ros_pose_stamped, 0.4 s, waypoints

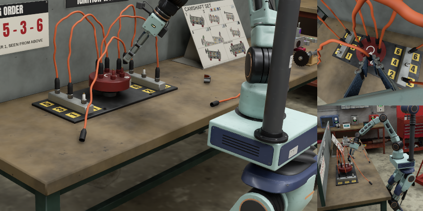R 602 -38 168, 47 33 -82, 58 -82 0, 17. Base. Camera -655 1306 659, 60 -72 -35, -76 -65 5
pose: {position: {x: 0.6020, y: -0.0381, z: 0.1680}, orientation: {x: -0.910, y: -0.290, z: -0.284, w: 0.089}}
gripper: {position: 0.0167}
base: {forward: 0.0000, left: 0.0000, turn_left: 0.000}

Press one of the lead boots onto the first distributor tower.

pose: {position: {x: 0.6091, y: -0.0333, z: 0.1670}, orientation: {x: -0.918, y: -0.248, z: -0.299, w: 0.081}}
gripper: {position: 0.0000}
